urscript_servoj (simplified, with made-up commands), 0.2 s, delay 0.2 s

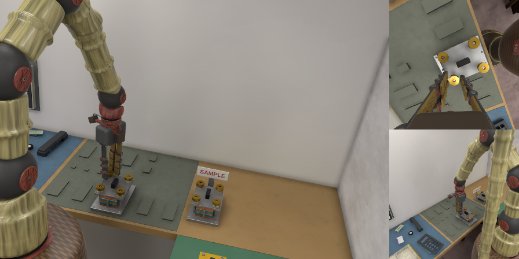R joints -10 3 39 108 0 30 101, 464 80 80, 0 0 -100, -100 1 0, 32. Torso joints 206. Base. Camera -430 -691 883, 78 41 -47, 52 -85 12
servoj([-0.1829, 0.0553, 0.6825, 1.8773, -0.0051, 0.5252, 1.7680])
rq_move(193)
set_torso([0.206])
set_base([0.000, 0.000, 0.0000])

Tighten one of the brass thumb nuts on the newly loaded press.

servoj([-0.1505, 0.0191, 0.6474, 1.8826, -0.0066, 0.5919, 1.7896])
rq_move(187)
set_base([0.000, 0.000, 0.0001])
